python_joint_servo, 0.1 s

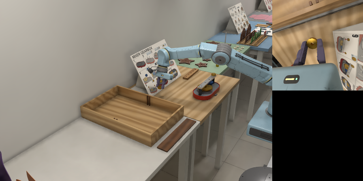R joints -28 59 -24 47 18 86 73, 711 305 960, 3 37 -93, 100 -6 0, 28. Torso joints 488. Base. Camera -121 1568 1702, 56 -70 -46, -79 -61 -4
arm.servo_j([-0.493, 1.035, -0.411, 0.818, 0.309, 1.500, 1.282])
arm.gripper.move(0.028)
torso.move(0.488)
base.move(0.000, 0.000, 0.000)

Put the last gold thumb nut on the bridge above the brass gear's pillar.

arm.servo_j([-0.480, 0.892, -0.374, 1.032, 0.263, 1.502, 1.090])
arm.gripper.move(0.017)
